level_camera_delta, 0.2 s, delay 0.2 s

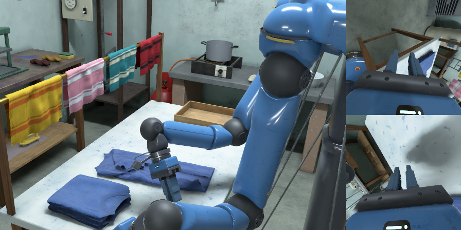R 36 698 985, 35 82 -46, -59 57 57, 18. L -107 656 680, -50 80 35, -58 -60 55, 30. Base. Camera 759, 2 39 92, 100 -5 0

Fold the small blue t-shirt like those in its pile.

R496498507501493517508 L495499506499498500500 B500500500
